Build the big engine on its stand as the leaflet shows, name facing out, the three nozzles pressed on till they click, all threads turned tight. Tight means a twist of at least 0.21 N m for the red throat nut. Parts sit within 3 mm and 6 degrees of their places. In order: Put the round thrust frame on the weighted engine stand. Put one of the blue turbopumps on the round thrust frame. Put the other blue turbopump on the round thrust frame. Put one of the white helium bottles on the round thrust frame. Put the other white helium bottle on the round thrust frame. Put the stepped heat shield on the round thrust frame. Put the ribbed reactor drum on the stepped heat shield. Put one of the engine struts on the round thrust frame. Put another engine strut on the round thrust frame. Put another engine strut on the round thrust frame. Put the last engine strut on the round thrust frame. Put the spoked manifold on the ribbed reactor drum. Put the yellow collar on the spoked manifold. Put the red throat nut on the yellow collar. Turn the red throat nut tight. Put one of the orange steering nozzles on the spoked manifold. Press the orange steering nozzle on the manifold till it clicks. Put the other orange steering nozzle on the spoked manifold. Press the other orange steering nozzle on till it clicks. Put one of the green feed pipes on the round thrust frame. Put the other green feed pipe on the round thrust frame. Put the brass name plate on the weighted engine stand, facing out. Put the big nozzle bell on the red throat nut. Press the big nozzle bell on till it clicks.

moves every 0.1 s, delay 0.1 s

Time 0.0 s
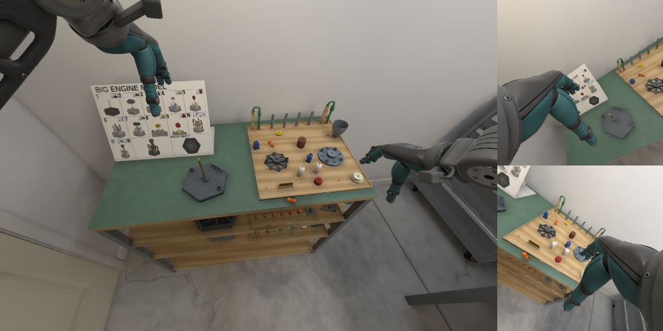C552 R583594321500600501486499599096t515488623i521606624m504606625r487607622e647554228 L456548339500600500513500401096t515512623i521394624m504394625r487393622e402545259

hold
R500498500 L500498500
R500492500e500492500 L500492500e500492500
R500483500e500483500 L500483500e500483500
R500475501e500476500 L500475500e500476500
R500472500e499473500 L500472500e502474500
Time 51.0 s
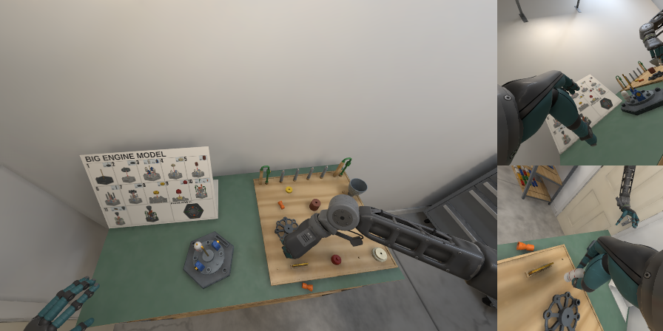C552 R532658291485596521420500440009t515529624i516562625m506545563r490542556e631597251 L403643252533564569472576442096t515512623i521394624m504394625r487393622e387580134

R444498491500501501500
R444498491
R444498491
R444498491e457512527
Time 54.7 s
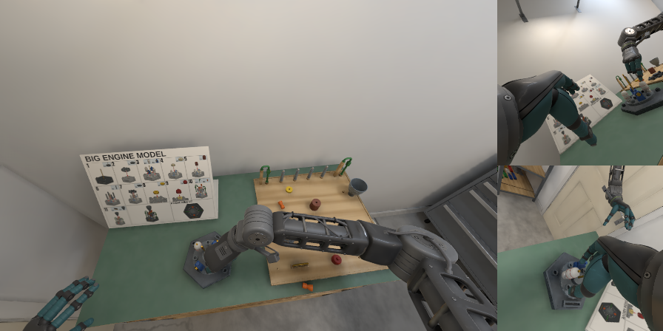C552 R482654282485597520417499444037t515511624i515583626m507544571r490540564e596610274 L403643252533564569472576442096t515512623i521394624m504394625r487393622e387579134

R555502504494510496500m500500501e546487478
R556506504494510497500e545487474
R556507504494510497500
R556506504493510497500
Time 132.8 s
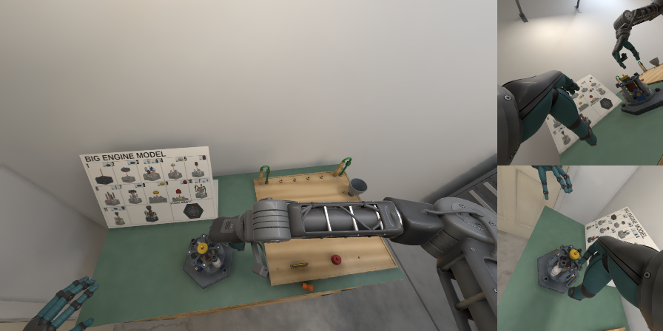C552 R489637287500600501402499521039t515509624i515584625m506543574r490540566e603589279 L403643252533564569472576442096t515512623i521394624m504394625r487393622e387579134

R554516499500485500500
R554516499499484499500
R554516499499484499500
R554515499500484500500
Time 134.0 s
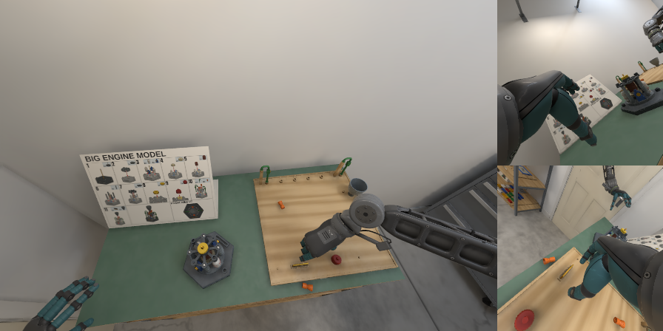C552 R554656286499600501409500459039t515509624i515584625m506543574r490540566e640583243 L403643252533564569472576442096t515512623i521394624m504394625r487393622e387579134

R548517500500487499500e505494490
R540517501500489499500
R526516499499492499500
R513512499
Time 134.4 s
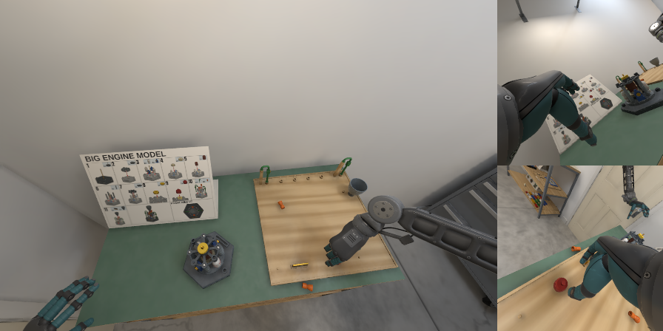C552 R574663286500600501418500443039t515509624i515584625m506543574r490540566e642581238 L403643252533564569472576442096t515512623i521394624m504394625r487393622e387579134

R505507500500498500500
hold
hold
hold
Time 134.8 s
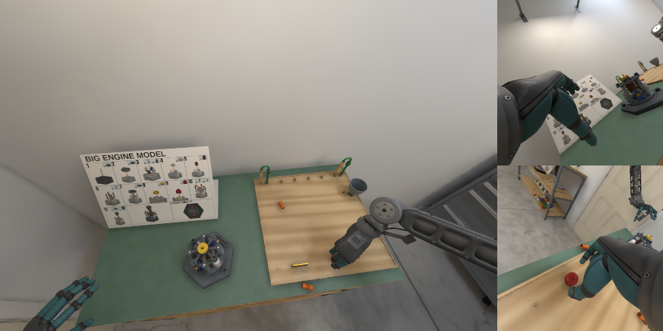C552 R578666286500600501420500439039t515509624i515584625m506543574r490540566e642582238 L403643252533564569472576442096t515512623i521394624m504394625r487393622e387579134

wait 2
R499508500t500505500i500495500
R499515501
R500519500t500505500i500495500
R500517500t500504500i500495500
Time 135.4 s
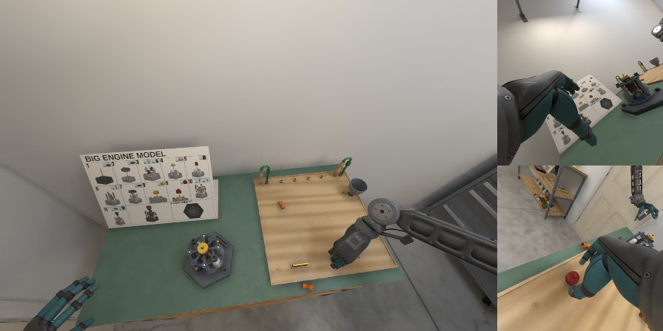C552 R577669286500600501420500439034t515513624i515580625m506543574r490540566e642583239 L403643252533564569472576442096t515512623i521394624m504394625r487393622e387579134

R501513500i500495500
R500508500t500503500i500495500
Rt500504500i500495500
Ri500495500
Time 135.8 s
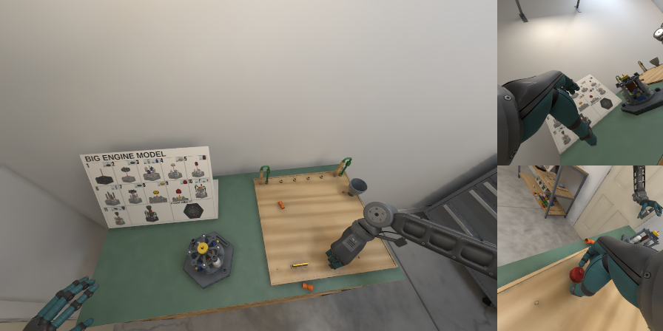C552 R577674286500600501420500439027t515517624i515575626m506543574r490540566e641585241 L403643252533564569472576442096t515512623i521394624m504394625r487393622e387579134

Rt500504500i500495500
R500500500t500504500i500494500
Rt500504500i500494500
Rt499504500i500494500
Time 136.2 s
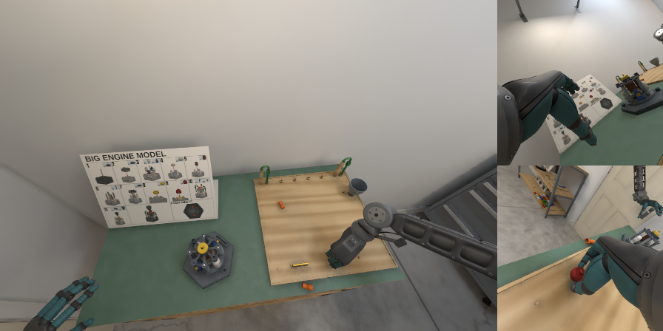C552 R577675286500600501420500439020t515521624i515569626m507543574r490540566e641585241 L403643252533564569472576442096t515512623i521394624m504394625r487393622e387579134

Rt499504500i500494500
Rt500502500i500496499
Rt501508498i501491497m500500498r500500498
R500499500t501514497i502487496m500500497r500500497
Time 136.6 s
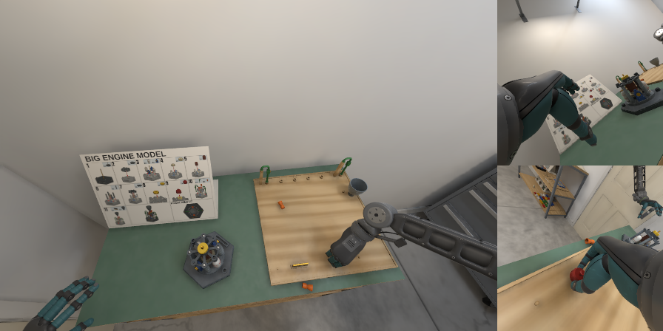C552 R577675286500600501420500440016t515523625i515565626m507543574r490540566e641585241 L403643252533564569472576442096t515512623i521394624m504394625r487393622e387579134

R500499500t501515496i502487495m500500497r500500497
R500498500t501516496i502485495m500500497r500500497
R500497500m500500497r500500497
R497492500500499500500m500500497r500500497
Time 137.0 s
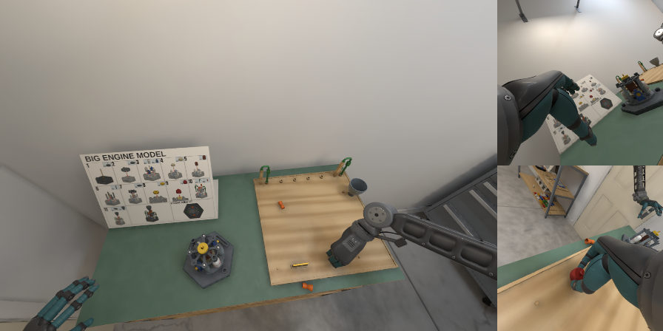C552 R577674286500600501420500440014t515524624i515563625m507544570r490540562e641585241 L403643252533564569472576442096t515512623i521394624m504394625r487393622e387579134

R492485500500497500500t501515497m500500497r500501497
R480479501500493500500
R466478502500488500500m500500497r500501497
R454480501500484500500e483505531
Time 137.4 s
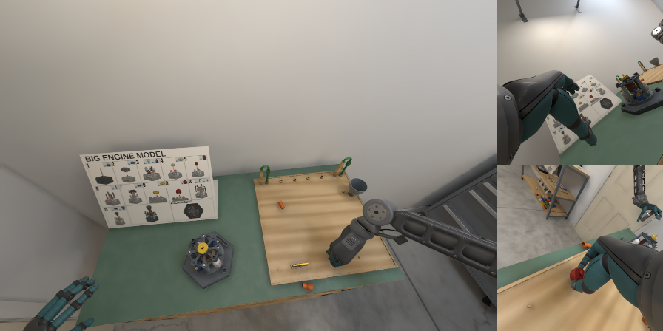C552 R574669286500600501423500436014t515524624i515563625m507544567r490541559e640584241 L403643252533564569472576442096t515512623i521394624m504394625r487393622e387579134

R449482501500482500500e477508537
R447482501500481500500m500501498r500501499e472509540
R446483501500480500500
R445483501500480500500
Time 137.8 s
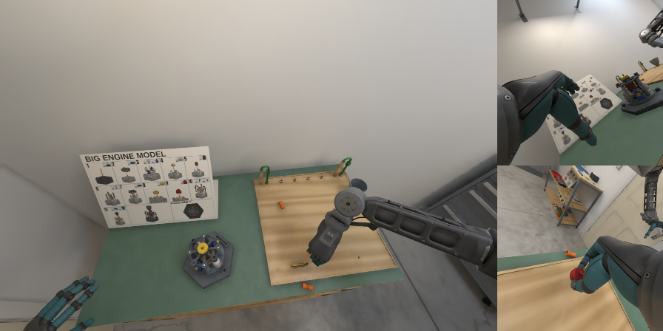C552 R554662287500600501440500420014t515524624i515563625m507544564r490542556e632588255 L403643252533564569472576442096t515512623i521394624m504394625r487393622e387580134

R446484501500481500500
R446484501500481500500e454504538
R446483501500481500500e450501536
R446483501500481500500e445499534
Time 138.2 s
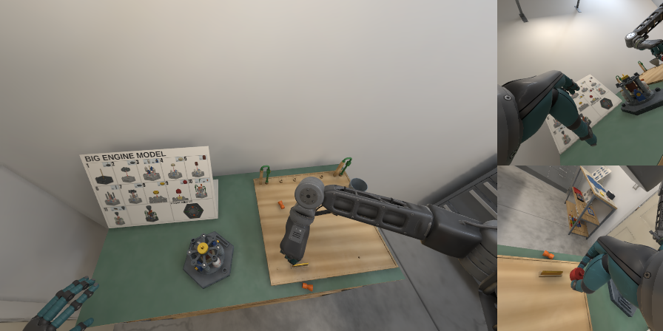C552 R532655287500600501464500407015t515524624i515563625m507545563r490542556e615591271 L403643252533565569472576442096t515512623i521394624m504394625r487393622e387579134

R446484500500481500500
R447484500500481500500
R446483501500480500500
R446483501500480500500e436492516
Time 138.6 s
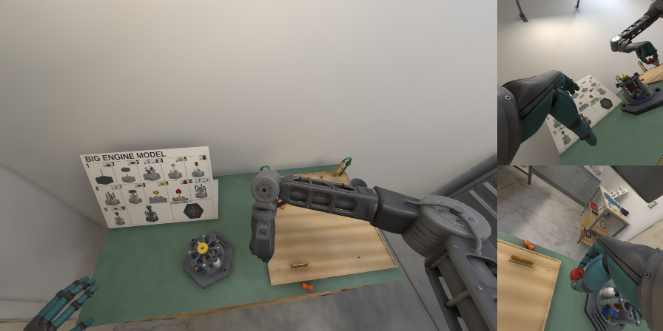C552 R511648287500600500490500400015t515524624i515563625m507545563r490542556e592591283 L403643252533564569472576442096t515512623i521394624m504394625r487393622e387579134

R446483501500481501500e435491511
R447484501501481501500e434489506
R446484501501481500500e431488500
R448485500500481500500e432483495
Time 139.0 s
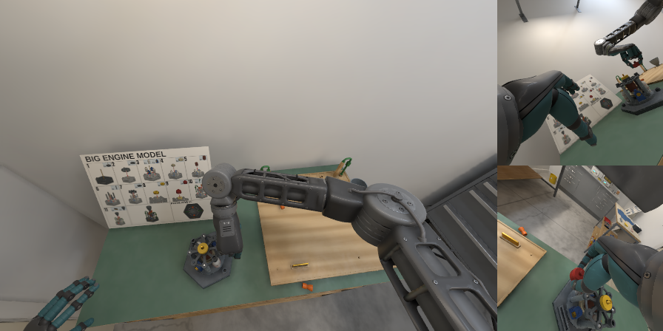C552 R489642287499600500518500402015t515524624i515563625m507545563r490542556e566588288 L403643252533564569472576442096t515512623i521394624m504394625r487393622e387580134

R452488500500483500500e437480490
R463494501501487500500e449484489
R476499501501491500500e467492490
R489502500
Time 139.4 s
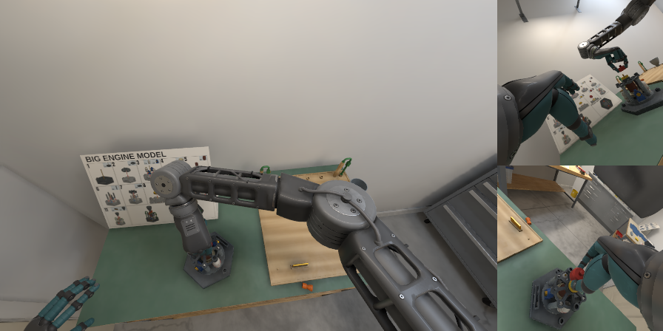C552 R471637287500600500539500408015t515524624i515563625m507545563r490542556e540581284 L403643252533564569472576442096t515512623i521394624m504394625r487393622e387580134

hold
R499501500
hold
Rt502515496i502486496r500501500
hold
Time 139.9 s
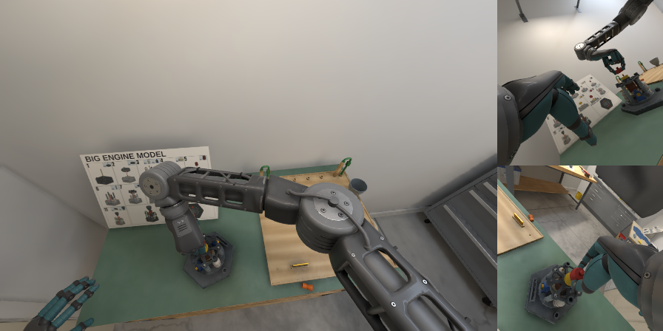C552 R467637287499600500544501410015t515524624i515563625m507545563r490542556e536581283 L403643252533564569472576442096t515512623i521394624m504394625r487393622e387580134

R501501500
R501502499501499501500
R501506498
R500508498
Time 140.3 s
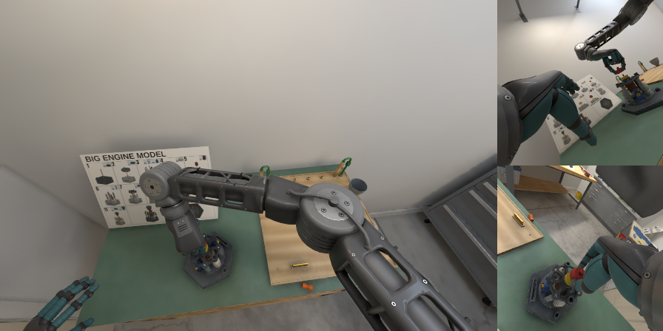C552 R467638287499600501544501410014t516525624i515564625m507545563r490543556e537581283 L403643252533564569472576442096t515512623i521394624m504394625r487393622e387580134

R500509499
R500508500
R500507500
R500504500
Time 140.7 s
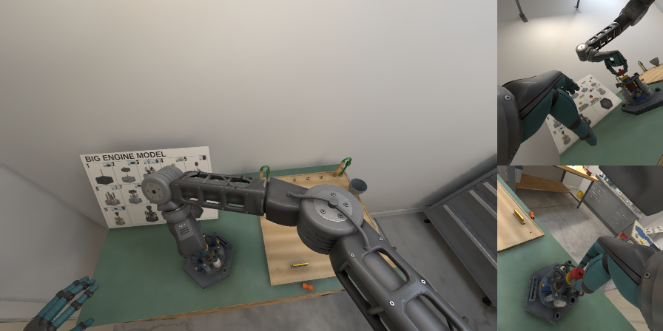C552 R467641286499600501544502410014t516525624i515564625m507545563r490543556e537583283 L403643252533565569472576442096t515512623i521394624m504394625r487393622e387580134

R500502500
hold
Rt500515497
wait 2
R499500500500508500500
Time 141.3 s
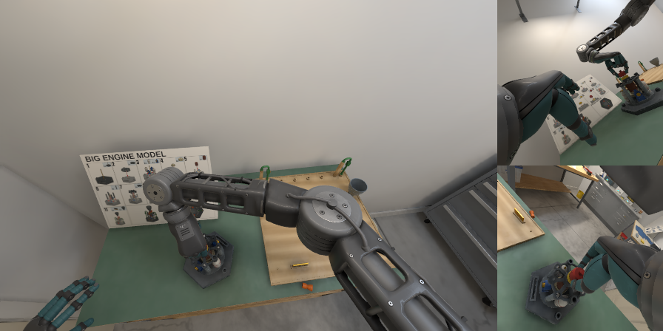C552 R467642286499600501544502410014t516525624i515564625m507545563r490543556e537583283 L403643252533564569472576442096t515512623i521394624m504394625r487393622e387580134

R499500500499518500500
R499500501499535500500e526506508
R499500501499550500500
R499500501499558500500e554506511
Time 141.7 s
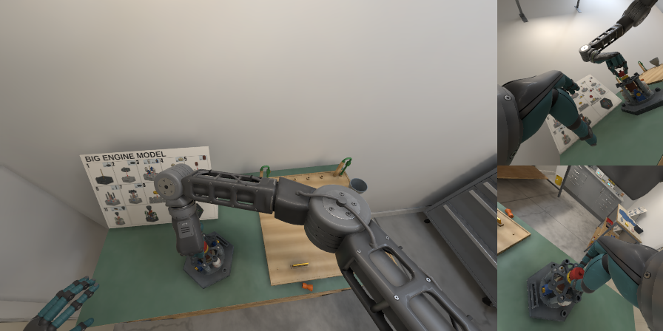C552 R467642287499600501513501401014t516525624i515564626m507545563r490543556e542585284 L403643252533564569472576442096t515512623i521394624m504394625r487393622e387579134

R499500501499560501500
R499500501500561501500e558499506
R499500501500560501500
R499500501500554501500e542482502
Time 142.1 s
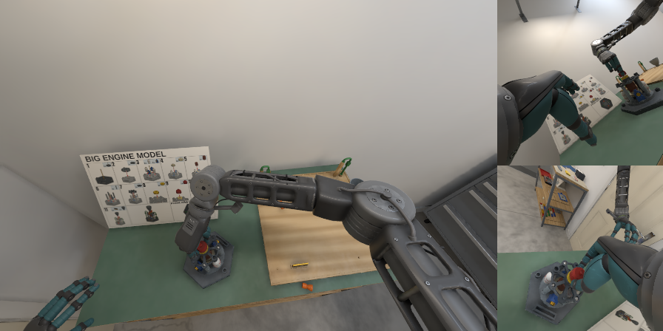C552 R466642287500600501435500424014t516525625i515564626m507545563r490543556e563586288 L403643252533564569472576442096t515512623i521394624m504394625r487393622e387580134

R499500502499547501500e531475501
R500500502500542500500
R500501502500539500500e511470501
R500501501500536500500e504468501
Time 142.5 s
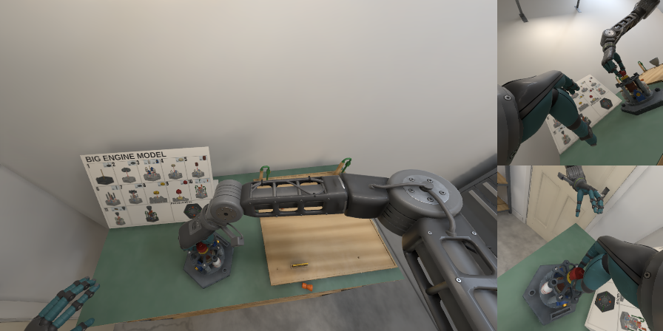C552 R466642287500600501403500478014t516525625i515564626m507545563r490543556e577578289 L403644252533565569472576442096t515512623i521394624m504394625r487393622e387580134

R501500501499534501500
R501501501500535500500t500514496
R501501501500537500500e496500500
R500500501500539500500
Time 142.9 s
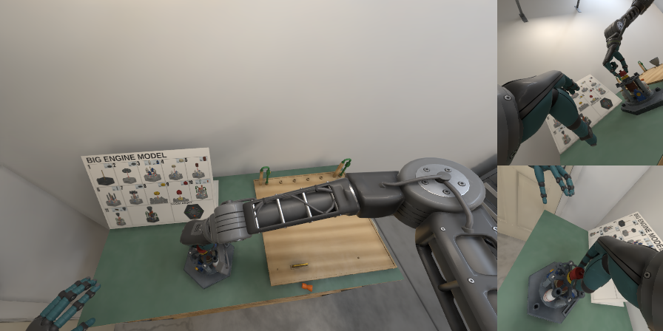C552 R466645289499600500403499525014t515526624i515565626m507545563r490543556e577572290 L402646254533564569472576442096t515512623i521394624m504394625r487393622e386582136

R501500501500543500500
R501500502500552500500
R501501502500558500500e460514501
R501500501500561500500
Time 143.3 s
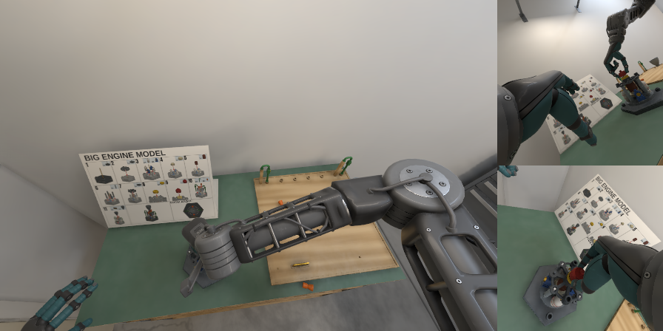C552 R466641288499600500437500578014t515525624i515564626m507545563r490543556e572572289 L403642252533565569472576442096t515512623i521394624m504394625r487393622e387579134

R502500501500561500500e449513496
R502500500500561500500
R502500499501551499500
R501500499501529499500
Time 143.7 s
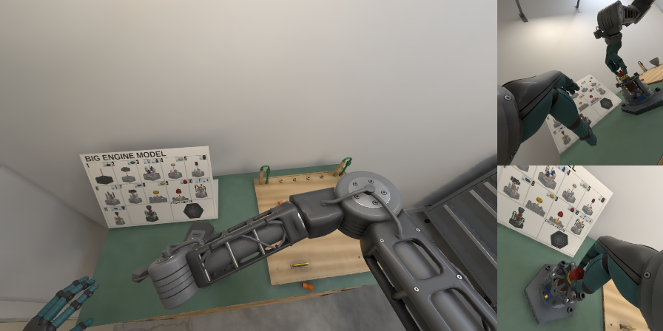C552 R467642288498600499515501599014t515525624i515564626m507545563r490543556e553579288 L403643252533564569472576442096t515512623i521394624m504394625r487393622e387579134

hold
hold
hold
hold
Rt500511498i502492498m500499502
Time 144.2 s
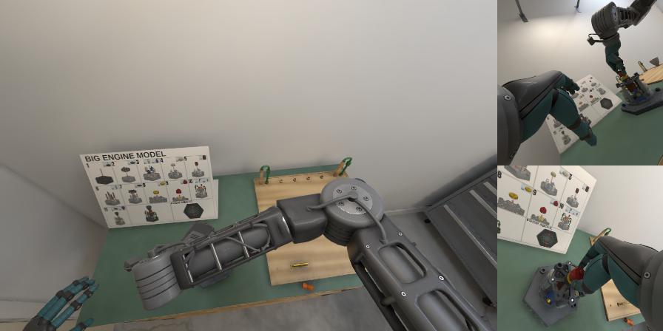C552 R467642288499600501530500595014t515525624i515564626m507545563r490543556e547582286 L403643252533564569472576442096t515512623i521394624m504394625r487393622e387579134

Rt500497502i500509502m499498519r500499501
Rt500478502i504528502m498517550r500498504
Rt499470500i504533500m498547557r500497507
Rt500470497i507528497m500556538r500498507
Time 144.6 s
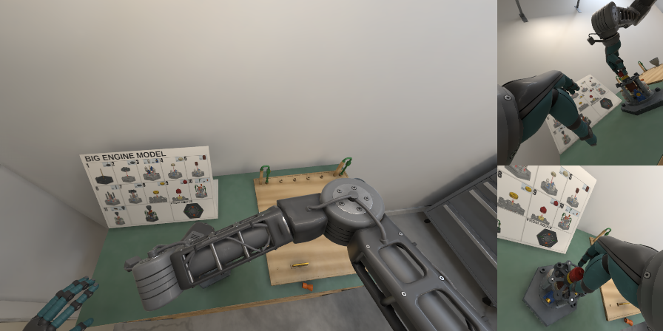C552 R467642287499600500530500595039t515512627i517584628m505549602r490541559e547582286 L403643252533564569472576442096t515512623i521394624m504394625r487393622e387579134

Ri506516497r500500506
R503508501499500499500t501491498m502543510r500500503
Rm501546507r500500502
Rm501550506
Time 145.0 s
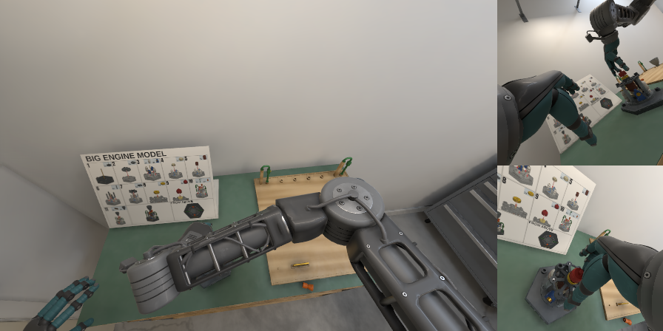C552 R467640287499600501530500595091t515488623i524604625m506585625r490540566e547581286 L403643252533565569472576442096t515512623i521394624m504394625r487393622e387579134

Rm500513498
R499499500500497501500t500504501i500496500m500493500
R499500500500479500500t500516501i500489500m500481501
R500500499500457500500t499516501e533482508
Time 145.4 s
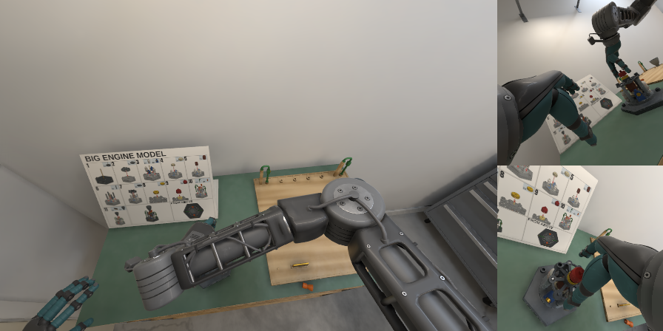C552 R467642287499600500529500596096t516489623i524602626m507610624r490540566e547582286 L403643252533565569472576442096t515512623i521394624m504394625r487393622e387579134

R501500499500443500500t499512500i500494499m500486501
R501499499500440500500t500512500i500491500m500487501e552479506
R500500500499439500500t500514500i500489500m500488500
R500499500500440500500t500513500i500490500m500488500e545485500
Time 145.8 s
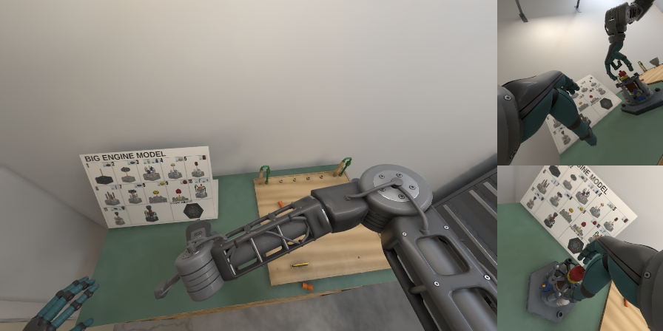C552 R467642287500600500453500588062t515509624i524587626m507586626r490540566e563575289 L403643252533564569472576442096t515512623i521394624m504394625r487393622e387579134

R501500501500447501500t500510500i500490500m500488500e533481498
R500500500499455501500t500502500i500498500m500498500
R499500501499460501500t500499500i500497500m500498500e509479498
R500500501499463500500t501510498i499492499m499493498r500500499
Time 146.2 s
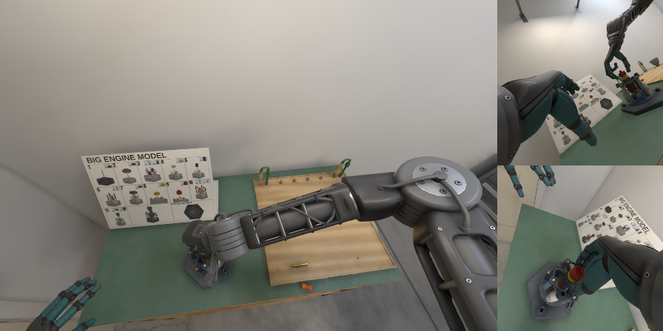C552 R466645288500600500410500543041t515520625i524577626m507575626r490540566e576571290 L403646254533564569472576442096t515512623i521394624m504394625r487393622e385582136

R500498501500466500500t503534489i498479496m499480494r500500497
R499498501500468501500t500503500i500497500m500498500r500500499
R498500500500467501500t499491502r500500501e501535501
R498500500500463500500t498490502i501504501m501506503e498553500
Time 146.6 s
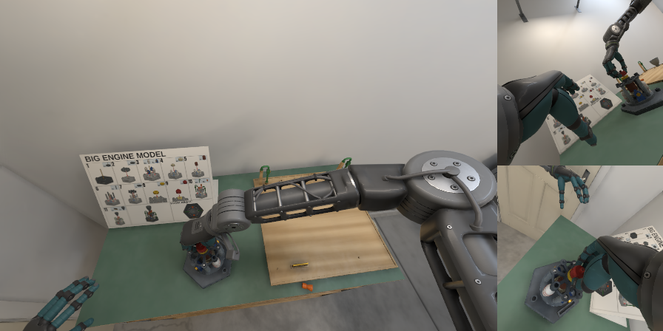C552 R467642288499600500400499491026t516528623i523570625m506568624r490540565e577565289 L403643252533564569472576442096t515512623i521394624m504394625r487393622e387579134

R499500499500459500500t499494501m500502501e490562497
R500500499500455500500t500499500
R500501500500449500500
R499500500501442500500i500499500
